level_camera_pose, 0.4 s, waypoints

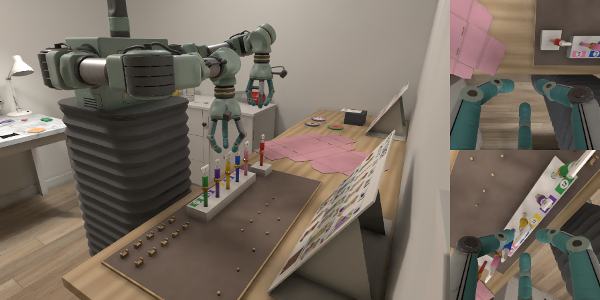R 4 293 808, 3 100 -3, -89 4 45, 36, tips 0 -26 147, 22 13 147, -22 13 147. L 135 216 1092, 0 100 0, -5 0 -100, 35, tips 0 26 147, 22 -13 146, -22 -13 146. Base. Camera 1274, 0 35 94, 100 0 0
R501573452503600497411504545036t500500500i500500500m500500500 L534554523500600500495500400035t500500500i500500500m500500500 B500500500

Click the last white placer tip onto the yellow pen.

R502562451502600499400502505036m501500500 Lm500501500
